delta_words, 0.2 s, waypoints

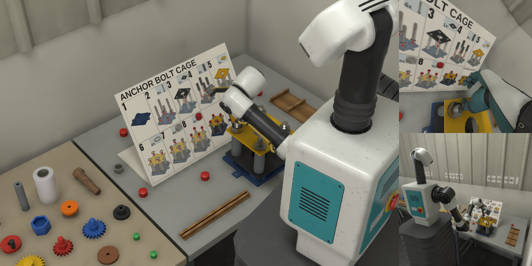R 86 1077 1308, 0 100 1, -13 -1 99, 33, tips 9 35 122, 24 82 126, 6 83 126, -10 40 66, -21 39 60. Base. Camera 1237, -1 66 75, 100 2 0

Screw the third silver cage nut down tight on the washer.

R right 1 down 11 near 25 ccw 10 open 14t506483503i500495499m500494500r500500500l500500500 B500500500
